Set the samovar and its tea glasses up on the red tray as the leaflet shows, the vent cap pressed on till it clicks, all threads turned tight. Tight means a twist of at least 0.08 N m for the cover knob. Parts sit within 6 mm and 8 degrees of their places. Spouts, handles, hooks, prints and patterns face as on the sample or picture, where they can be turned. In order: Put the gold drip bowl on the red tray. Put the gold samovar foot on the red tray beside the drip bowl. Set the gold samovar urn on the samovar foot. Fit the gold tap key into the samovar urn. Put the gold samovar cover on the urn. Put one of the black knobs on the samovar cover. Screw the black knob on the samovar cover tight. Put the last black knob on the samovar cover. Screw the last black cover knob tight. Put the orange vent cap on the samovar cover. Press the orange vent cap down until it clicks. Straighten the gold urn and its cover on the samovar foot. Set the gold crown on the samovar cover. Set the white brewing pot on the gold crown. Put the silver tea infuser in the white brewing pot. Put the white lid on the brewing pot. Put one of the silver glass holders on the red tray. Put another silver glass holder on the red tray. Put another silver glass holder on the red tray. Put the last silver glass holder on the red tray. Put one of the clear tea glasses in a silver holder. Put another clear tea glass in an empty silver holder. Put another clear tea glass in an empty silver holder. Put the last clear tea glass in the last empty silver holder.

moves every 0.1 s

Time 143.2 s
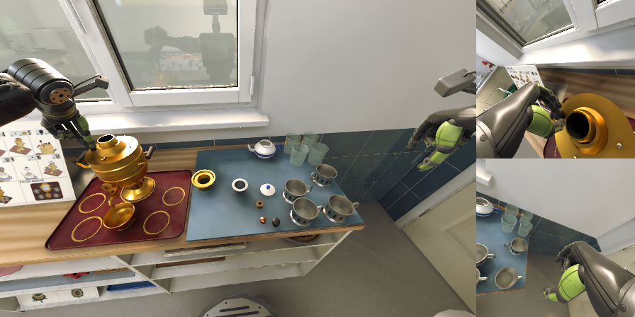C543 R600563320500600500538500593038t515510624i515584625m506543574r490540566l478539560e633556249 L384577348500600500584500446021t515472624i524436626m506436626r490460566l479461559e377539263 E494542

L499500499500520500500t501486496i499507498m500507497r500500497l500500498e491503485
L499500499500533499500t501482494i499509497m500509496l501500497
L499500498500545499500t501484495i499507498m500508497r500500497
L499499498500550499500i499508498r500500497l501499497
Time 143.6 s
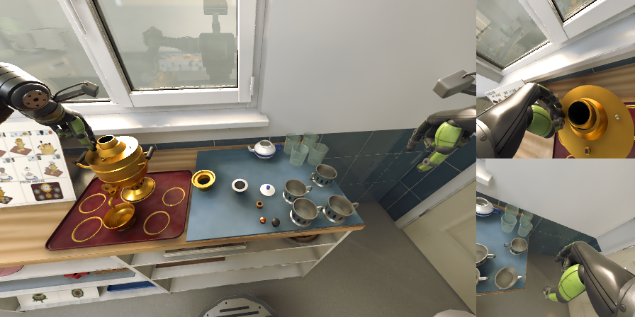C543 R600563320500600500538500593038t515510624i515584625m506543574r490540566l478539560e633556249 L384578348500600500551499414017t516469624i524437625m506437625r490460563l479461557e372543255 E494542

L499499499500550500500t500486496r500500497
L499500500501548500500t500487496i498507498r500500497l500500498e497505494
L499499500501542499500t500488497m500507498r500500497l500500498
L499499499500537499500t500489497i499506498m500506498l500500498
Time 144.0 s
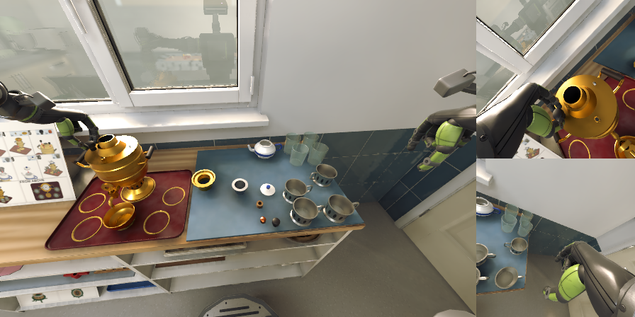C543 R600563320500600500538500593038t515510624i515584625m506543574r490540566l478539560e633556249 L384577348500600500485500401018t516470624i523437625m506437625r490460559l479460554e371546252 E494542

L500499500500524500500i499505498r500499498l500499498
L500499500t499490497m500505498
Li499504499r499499498l500499499
L500499499500500500500r499499499l500499499
